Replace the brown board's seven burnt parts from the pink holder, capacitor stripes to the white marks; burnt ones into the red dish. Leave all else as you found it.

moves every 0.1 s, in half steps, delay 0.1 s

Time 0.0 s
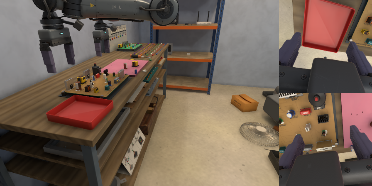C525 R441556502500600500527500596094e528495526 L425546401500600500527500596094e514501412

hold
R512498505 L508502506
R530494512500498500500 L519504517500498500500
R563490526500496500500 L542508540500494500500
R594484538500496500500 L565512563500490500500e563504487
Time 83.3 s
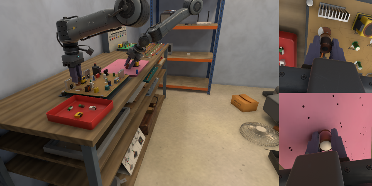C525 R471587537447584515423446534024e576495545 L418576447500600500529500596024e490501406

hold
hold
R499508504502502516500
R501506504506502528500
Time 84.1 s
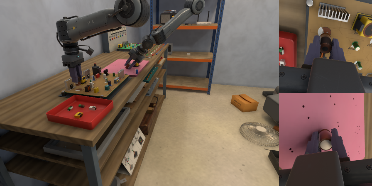C525 R472586537435574518432433531025e579495544 L418576447500600500529500596024e490501406

R497506505496502501500
R493504504492500479500
R491500505491500469500
R489498505490500465500
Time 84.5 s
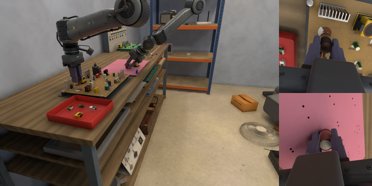C525 R471586537441579516428439534023e577495546 L418576447500600500529500596024e490501406

R492498502488500466500
R492498502488500466500
R495498504490500463500 L500500500
R494498502490500463500
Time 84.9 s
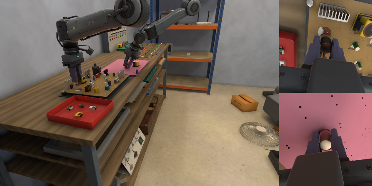C525 R469586538464593510415463537023e569497545 L418576447500600500529500596024e490501406

R494500502490500465500
R494502502490500465500
R494502502491500467500
R496498501492500473500
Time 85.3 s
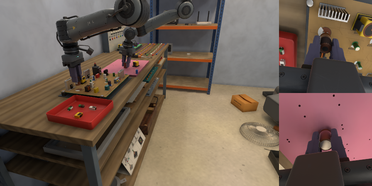C525 R468586538490599503409490539023e557501537 L418576447500600500529500596024e490501406

R498494501496500485500
R500492500498500494500
R502488499
R500488500
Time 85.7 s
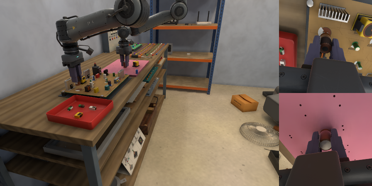C525 R468584538500600500408500539023e553501534 L418576447500600500529500596024e490501406

R500494500
hold
hold
R500492500 L508484514
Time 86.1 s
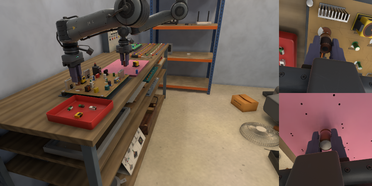C525 R468583538500600500408500539023e553501534 L418576447500600500529500596024e490501406

R500480500 L518472534
R501462502 L535474565
R500450500 L544482583
R500458500 L536492569
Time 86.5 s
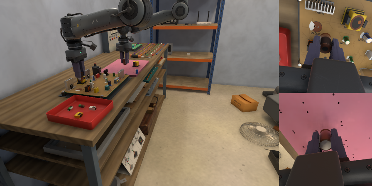C525 R468577538500600500408500539023e555501531 L423571458500600500529500596024e494501411

R500476500 L523498544
R499490498 L510500520
hold
L500500500
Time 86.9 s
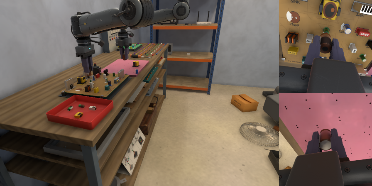C525 R468572538500600500408500539023e555501529 L428570466500600500529500596024e493501412

R498500501
hold
hold
B499503502
